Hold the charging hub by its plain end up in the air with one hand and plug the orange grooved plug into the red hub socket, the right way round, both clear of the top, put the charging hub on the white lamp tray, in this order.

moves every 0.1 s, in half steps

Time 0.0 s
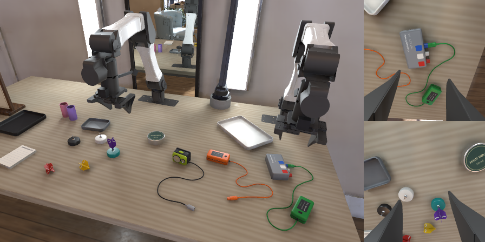C531 R444612452500600499594499466075 L584610402499600500595501467075

hold
L497500497500496500500
L493502496500490500500
L484504491502480501500
L474508488504468501495
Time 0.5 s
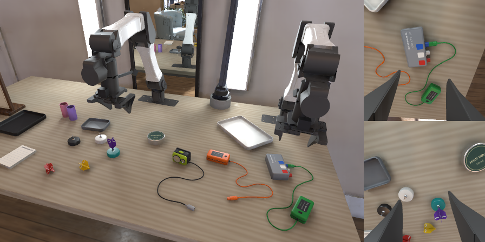C531 R444612452500600499594499466075 L583611401499600499596501471070

L465510483506456502500
L458510482506448502495
L452510482507442504500
L449510482506440505494
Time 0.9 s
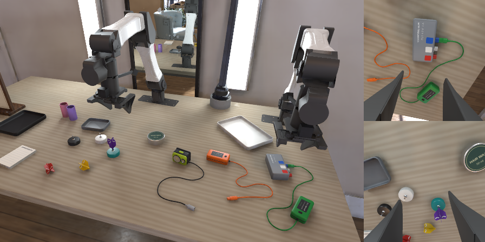C531 R444612452500600499594499466075 L578612397498600500600502491059

L448510481506438505500
L448510481506438505494
L446510480506436505500
L446512480506436505494
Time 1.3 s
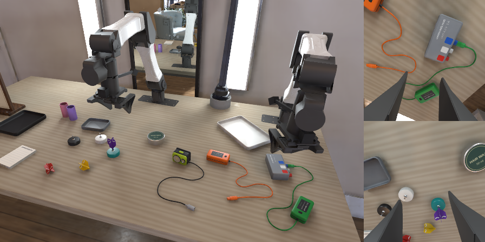C531 R444612452500600499594499466075 L571614394496600500598504518047

L446512480508436507500
L447512478508436507494
L447512478508436507500
L447512478508436507496
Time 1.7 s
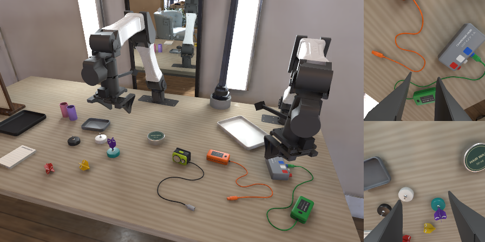C531 R444612452500600499594499466075 L564616390493600501590506544037

L446512477508438507500
L443512474508438507496
L443512471508436507500
L444512473508436507500
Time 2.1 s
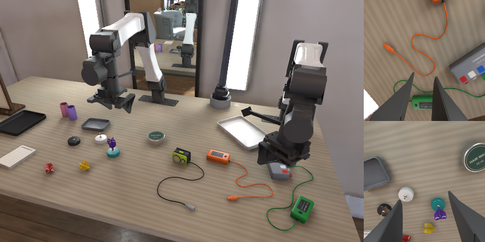C531 R444612452500600499594499466075 L557617387490600501575507566033

L447512472508436507500
L450512472508436507500
L450512469508436507500
L448514468508436507500
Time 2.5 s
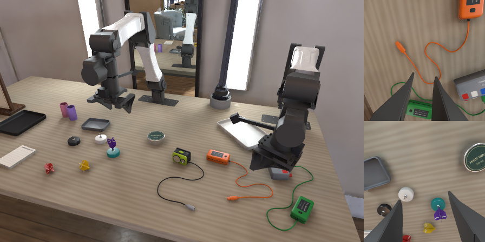C531 R444612452500600499594499466075 L550619384488599502554505584033

L448516468509436505500
L447516467509436505500
L445522465509438505500
L441532464509442505500
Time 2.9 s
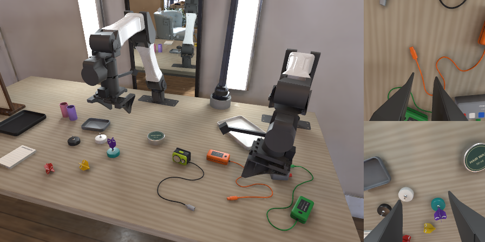C531 R444612452500600499594499466075 L543622379486599501530503595033

L448542471507452504500
L463548478506464502500
L478540486
hold
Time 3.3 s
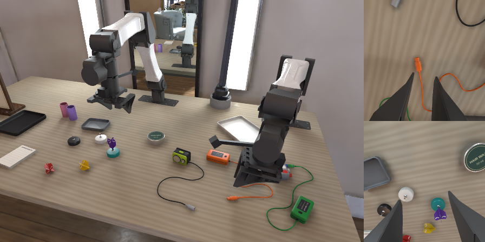C531 R444612452500600499594499466075 L538628377486599502514500599033

L491514489
hold
L494506495500498503500
L495510496
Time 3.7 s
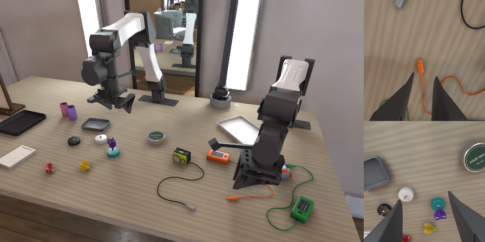C531 R444612452500600499594499466075 L538629376485599501512500599033

L497518495502494501500
L495532490502490501500
L496550483500486503500
L496558480499486502500
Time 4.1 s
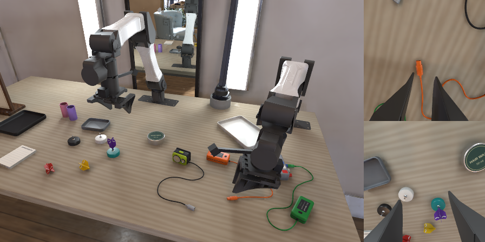C531 R444612452500600499594499466075 L538632376486599503510499600033

L494560479
L492548479
L492534482
L493520486
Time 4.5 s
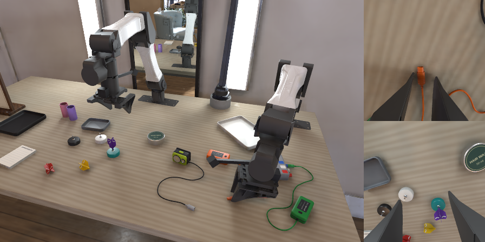C531 R444612452500600499594499466075 L538640375486599502506499600033

hold
L497508492497498503467
hold
hold
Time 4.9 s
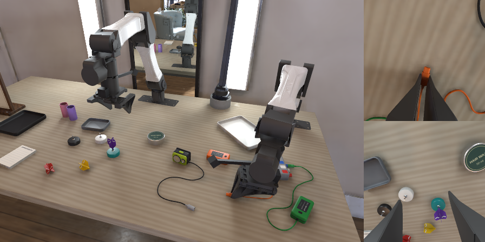C531 R444612452500600499594499466075 L538641376485599504506497600011

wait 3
L496494489493500499500
L495484496492504501500
L493474508492516501500
L490466523493528499500
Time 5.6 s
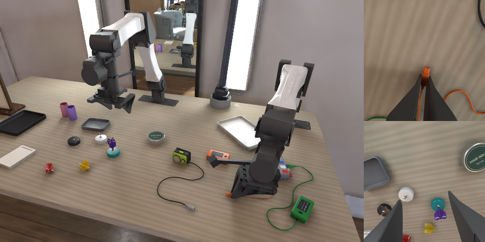C531 R444612452500600499594499466075 L537640376484599503507498600011

L486466538496542499500
L487472552497550497500
L487480560500556497500
L487486566500560497500
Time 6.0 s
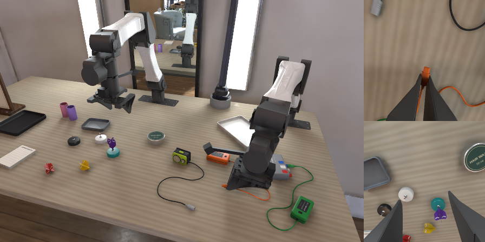C531 R444612452500600499594499466075 L534636381485599504526500597011

L487492566500560497500
L486494565498562499500
L486496562498560499500
L486500562500560500500
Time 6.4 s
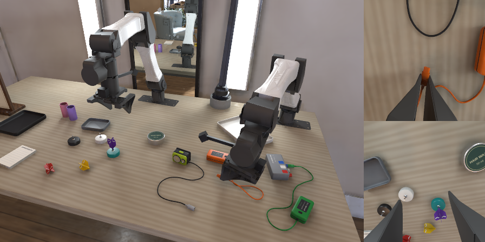C531 R444612452500600499594499466075 L531635390487599508551500586011

L484506561500560500500
L484514561501556498500
L488526553500546497500
L492536543
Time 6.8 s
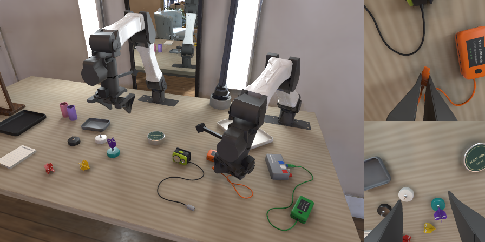C531 R444612452500600499594499466075 L528636398489599510569501572011

L495536527
L494524510
L494510498
L495510493495502503518
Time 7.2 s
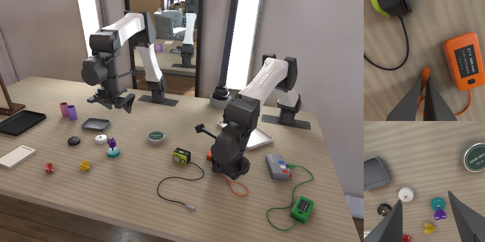C531 R444612452500600499594499466075 L528640403491599513576498565011

hold
hold
hold
hold
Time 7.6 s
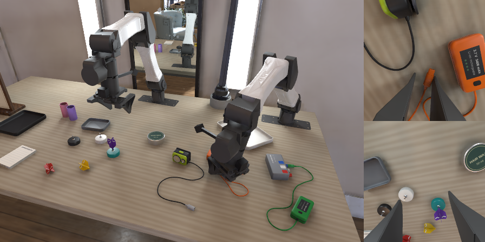C531 R444612452500600499594499466075 L526640402488599511576502566029

hold
hold
hold
hold
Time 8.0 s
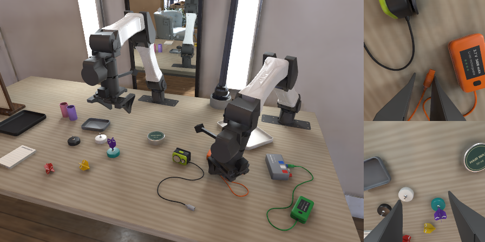C531 R444612452500600499594499466075 L526640402488599511576502566029

hold
hold
hold
hold
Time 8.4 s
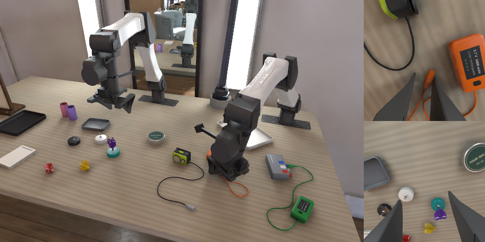C531 R444612452500600499594499466075 L526640402488599511576502566029

hold
R512502492497496500500 L509500502
R527504484494492500496 L510490501
R553508467490484499500 L510470501501504496500
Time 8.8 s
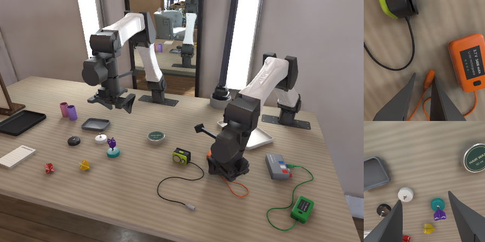C531 R445612452501600499594499467075 L526640402488599511576502566029

R577510451484476500492 L513450503501506496500
R601512436477470499500 L523434507503514497500
R615512426473468498490 L542430516505524497503
R622510421471466496500 L562434523507532495500
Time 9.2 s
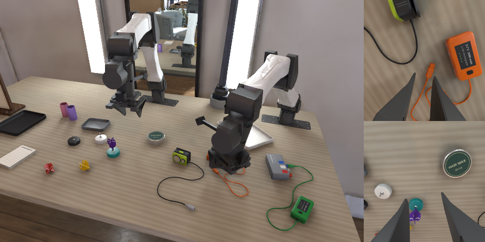C531 R457614446501600495598498480053 L527633401488599510577503564029

R625508415470466495489 L582444531508538497508
R623510414471466496500 L593462536508544497500
R622510412471464496492 L596478536510546498511
R621512410471464496500 L594492532510548498500
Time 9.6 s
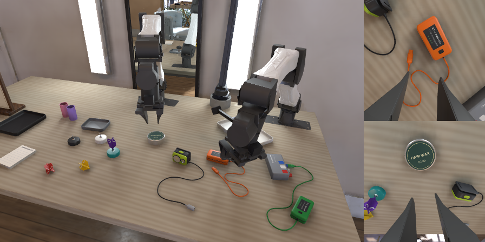C531 R478615434505598482600495502034 L539625404492599515587500550049

R623514408471464496495 L593500528508548499512
R623514408471462496500 L591504526507548501500
R623514411471460496500 L593506528506548502509
R625512415471460496500 L591506524505550504500
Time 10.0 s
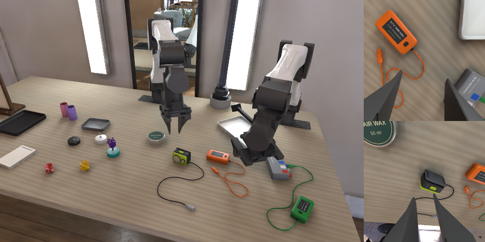C531 R497617422511595471598495521029 L553626409496597522594496533070

R626510416473458498500 L589508522503550505505
R626510419474460496500 L591508518502550504500
R624514422476462497500 L591510518502546504500
R613526431481470497500 L588510515500540503500
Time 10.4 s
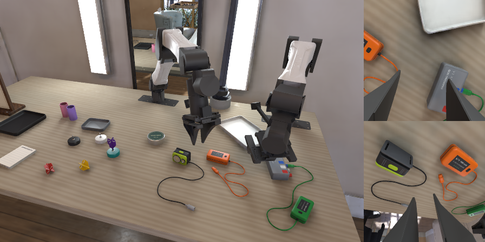C531 R516619410519591462592498540029 L566627413500596527599497513075

R598538439487478499500 L580510512499532504500
R568548459 L566508507
R538550480 L550506504
R511540499 L531504498
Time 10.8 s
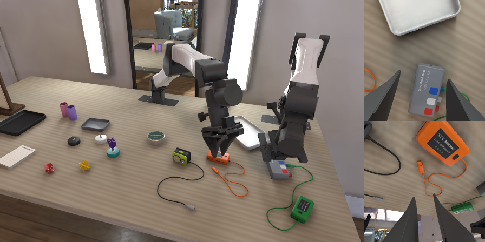C531 R529625402524588458588499548029 L576628416501596528600498502075

R502524501
hold
hold
R499508492 L502508494
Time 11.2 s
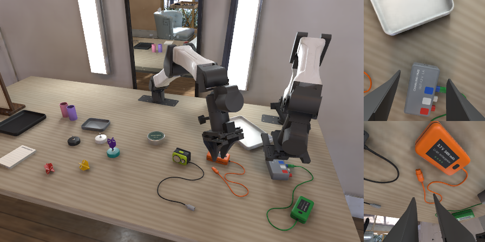C531 R529628403523589460587499548029 L578628416501596527600499500075

R501518490497500497500 L501516493498502499500
R498536487495500496500 L502532494500500497500
R499548483495500493500 L504548493
R501548477491500492500 L504556493500500497500
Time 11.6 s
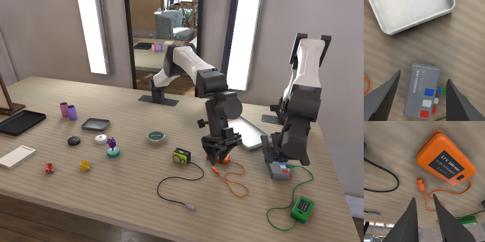C531 R528633404522590462588499548029 L578631416502596528600498500075

R507542474 L501552490
R510526477 L499542489
R511512478
L499518492
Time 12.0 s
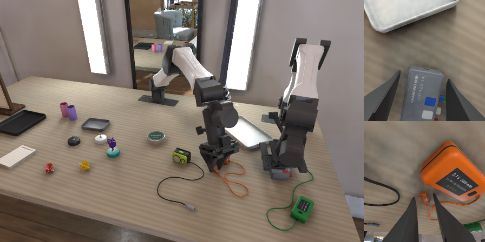C531 R528639403523589461588498548029 L579637415502596529600497500075

R510506479
L501508496498500499500
R508504478491498495471 L501506496498500499460
L501504496498500499460
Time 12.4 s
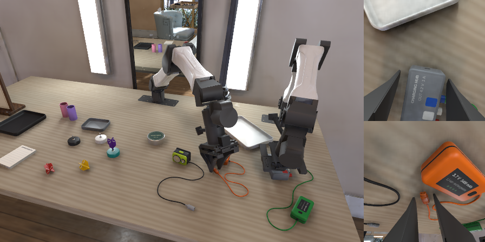C531 R528639403525589461588497548022 L578638415502596528600498500071

R507504477491500498500 L501504496498500499460
L501504496498500499460
L501504496498500499490
L501504496498500499490
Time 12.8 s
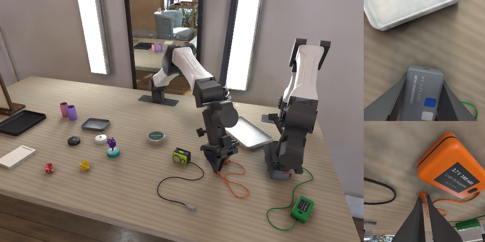C531 R529639401526587459588497548010 L579638415502596528600497500052

L501504496498500499490
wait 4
R500494494 L501490496497500500500
R500480494497500500500 L501474496496502502500
R502456491495504493500 L498460496488510508500
R505438494496508486500 L498450499480518514500
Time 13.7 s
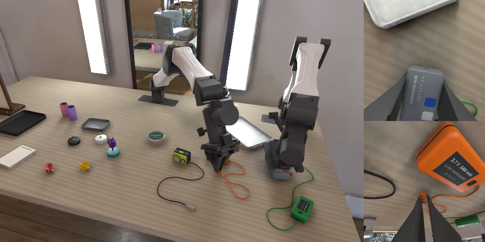C531 R529636400527586457588497548010 L578635414501597524600499499052

R508432497497514476500 L497450503473526519500
R514432496496518465500 L494458500469530523500
R520442496497520458500 L488466492464534527500
R526450491497520452500 L482470487461536530500
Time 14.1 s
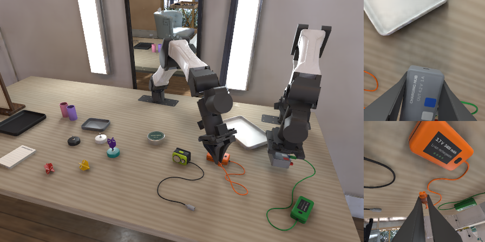C531 R529628401534582454590486541010 L578628416494599511599508486052

R533448484494520447500 L476472485460538531500
R537442479493520444500 L472472483458538533500
R538440475492518442500 L466472484458538533500
R539436473493516441500 L462470483455538533500
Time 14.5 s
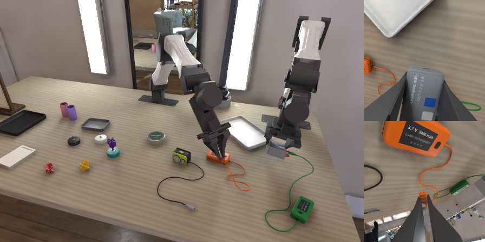C531 R531623399546573450588466533010 L576624416481598495594516469052

R539436473493514441500 L459472483455538533500
R541436475494512439500 L458472482455538533500
R542434476494510439500 L456472477454538534500
R541432477497508439500 L454472476454538534500
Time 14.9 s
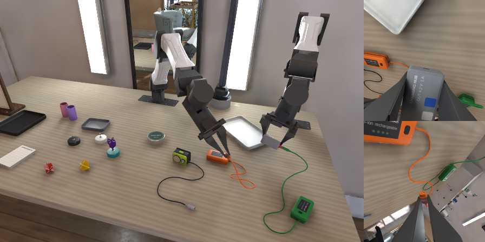C531 R535618397559560446580446527010 L572621416467593482585521451052

R542428479497504439500 L453470475454538534500
R542426479497502439500 L451470474453538536500
R542426479500500439500 L450468472451538534500
R544426480500496439500 L450466472451538534500
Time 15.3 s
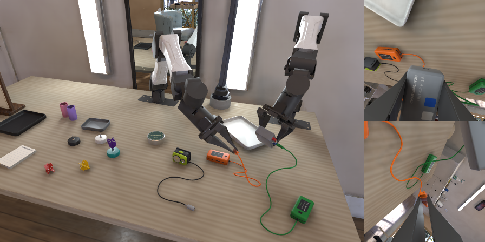C531 R540611394571544445564427524010 L568619415451583472573521435052

R544426480502494440500 L447464472450540536500
R543434484506490441500 L447464472450540536500
R543432484507486443500 L447462472450540536500
R542426486507482443500 L447458472450540536500
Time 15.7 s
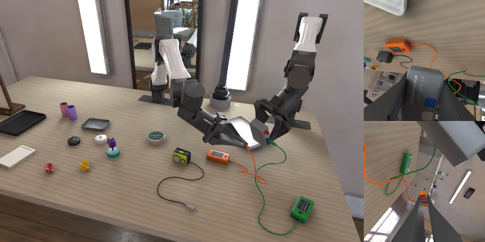C531 R545604391581526448543413524010 L563616414436570468559517421052

R540424487508480446500 L448454471447540536500
R538424493509476447500 L448452471447540536500
R538424499512472450500 L449452474446540538500
R536426505514468454500 L450450475446540538500
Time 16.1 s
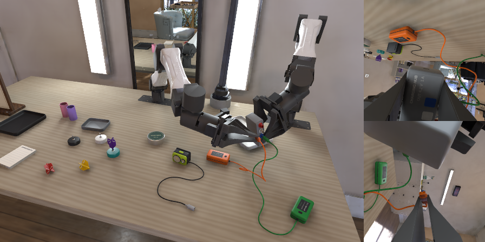C531 R551595389590508456519405523010 L558614412422554468544509411052

R530436521514464459500 L452450476446540538500
R519448536515464465500 L453448478447538536500
R509466542514468472500 L458448482451534532500
R503478540510474479500 L463452484459528525500
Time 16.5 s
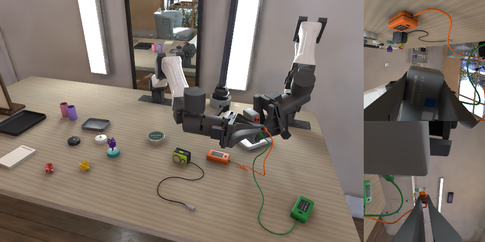C531 R553589391595496470501402518010 L553611410412537471530498405052

R501484530 L472458486467522519500
hold
hold
hold
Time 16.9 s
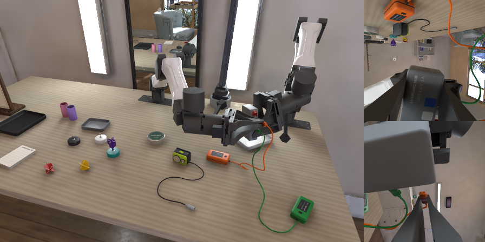C531 R554587394596492475496401517010 L551608409408530474525491403052

hold
hold
R498502506
R496500510500496497500
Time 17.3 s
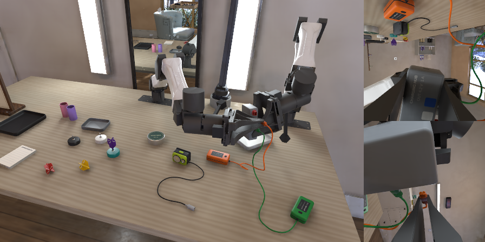C531 R553587394596492475496401516010 L551607409408530474524491403052

R494494516497496497500
R492484525495494496500
R489478530493494496500
R490474533490494494500
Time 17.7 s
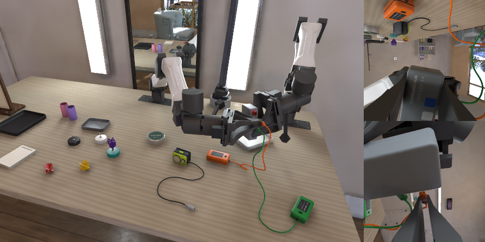C531 R552588397597491476495401516010 L551607409408530474524491403052

R491474529
R492476522491496495500
hold
hold
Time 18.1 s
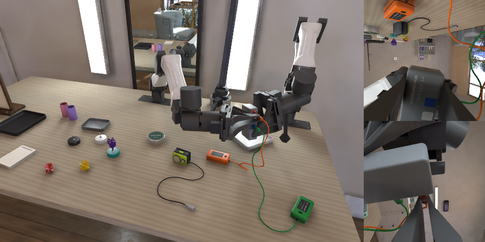C531 R552586399597489478493402519010 L551607409408530474524491403052

hold
hold
R499488507497496497500
R499486510
R500488516496492499500 L497490492492500503500
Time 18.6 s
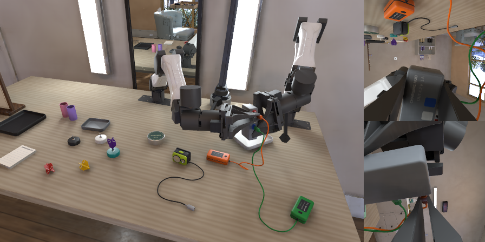C531 R552585400597488479492402519010 L551607409408530474524491403052

R500490518496490499500 L498488487492498503500
L499488486
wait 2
R499494513
hold
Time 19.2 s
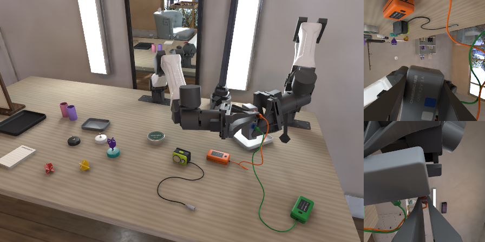C531 R552585401597488480492402520010 L551607409408529474524490403052

R498496514497492500500 L501490487493496502500
R500500524499490504500 L504488477492490501500
R502504537499484507500 L510484467492484501500
R502510555499476510500 L515480452487478499500
R502516571498468511500 L521474439484470500500
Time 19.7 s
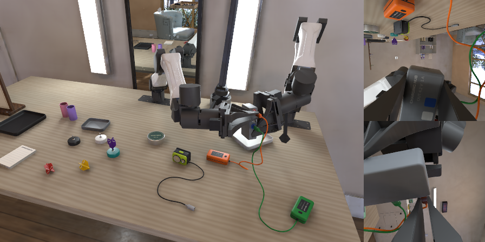C531 R552585402597488480492402520010 L551607409408529474524490403052

R500522588497458513500 L528470426482462500500
R500526601494450513500 L532464414479456500500
R500526601494446513500 L532462411
L532462411476456500500
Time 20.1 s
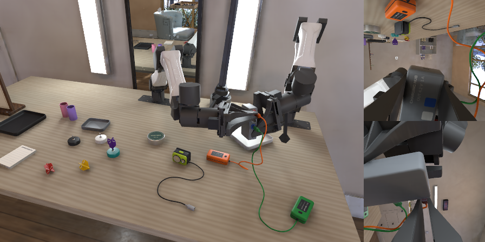C531 R552585404597489479493402519010 L551607408408529473525491404052

hold
R497520588 L527462417476460500500
R496516571495458509500 L519468432479468500500
R496512553496468507500 L511474448483476501500
R495508536498480506500 L503480466486486501500
R496502517497490503500 L499486483490494502500
R494498500499500502500 L493492499495502503500
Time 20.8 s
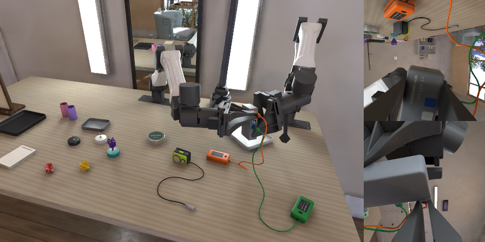C531 R551586403597490478494402519010 L551607409408529474524491403052

R495494485501510498500 L488496514497510503500
R495494482 L490496515499510504500
R496492483501510498500 L491496513
L494494510497508503500
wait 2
R500496494500504500520 L495494503497504503500
R500500500500502500500 L494494500497502503500
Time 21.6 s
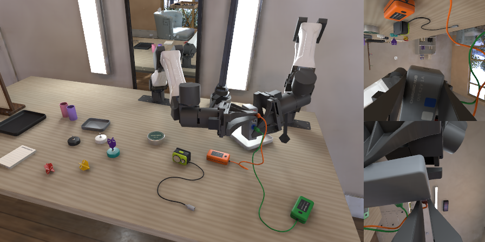C531 R551586402597490476494402519019 L550608410407529475523491403052

R500500503500500500500 L496494499
R499500504
R489498504 L497492497496500502500
R476496503 L497494497
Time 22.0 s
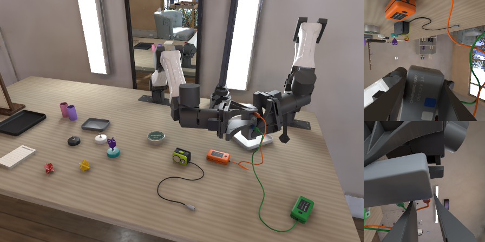C531 R551586402597490476494402518030 L550608410407529476523491403052

R451494502 L500496503498500496500
R428490498497498500523 L505500510501498490500
R423486494 L511506520508494478500
R432484493498496499536 L519516533513492466500
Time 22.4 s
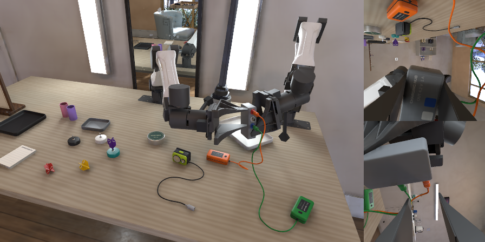C531 R542587401596491474495402518053 L550607411408531476523491403052

R449482495 L527526542520488456500
R458484493498496499504 L536538550523486449500
R467488492 L544546557527484444500
R475494492 L549548559529484440500
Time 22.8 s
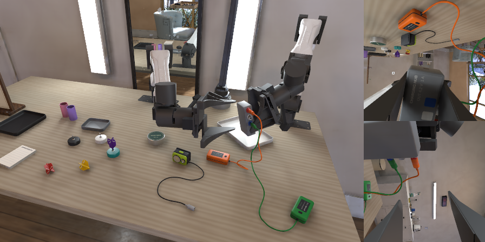C531 R534584399596490475495402519074 L551608417416549475525494403052

R483496496 L551546560529484440500
L551544560529482440500
L552542562529482440500
R499504502 L554542563530480438500
